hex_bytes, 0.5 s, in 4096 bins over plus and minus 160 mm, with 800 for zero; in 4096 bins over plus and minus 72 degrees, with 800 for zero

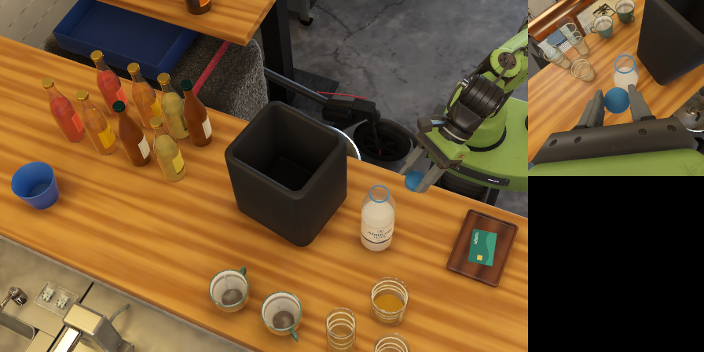R 190 1298 813, -56 75 -35, -53 0 85, 42. Camera 1526, -8 84 54, 100 10 0

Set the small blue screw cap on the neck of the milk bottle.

89F7FD758800800800AE5
